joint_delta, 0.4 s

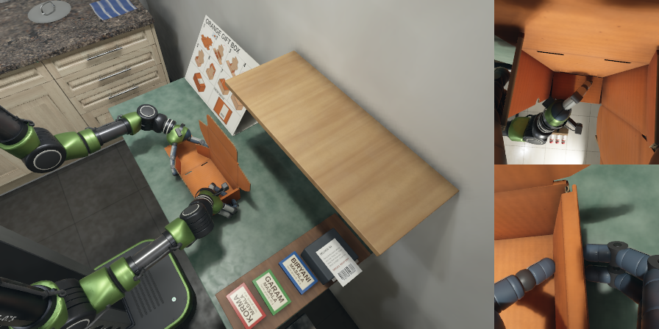R joints -9 -9 94 47 -51 64, 538 -102 25, 64 0 -77, 1 -100 0, 25, tips 0 -28 130, 12 13 131, -12 14 131. L joints 13 0 76 76 -58 158, 499 97 45, -2 -90 -44, 100 -2 0, 126, tips 0 87 138, 12 -75 146, -12 -79 144. Torso joints 788. Base. Camera 349 -474 925, 30 44 -85, 83 -55 1

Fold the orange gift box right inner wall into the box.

R500498507497497504481t500511495i500491496m500491495 Lt500500500i500500500 B500500500
